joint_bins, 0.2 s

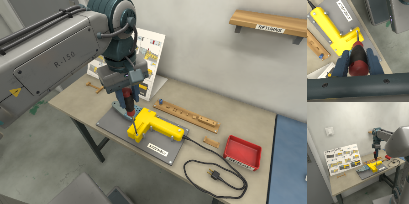R joints 14 -10 22 96 4 94 -66, 375 77 227, 0 0 -100, -96 27 0, 32. Torso joints 254. Camera 192 -193 567, 49 46 -74, 67 -74 -3

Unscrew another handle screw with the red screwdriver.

137 128 135 127 129 127 216 53 128
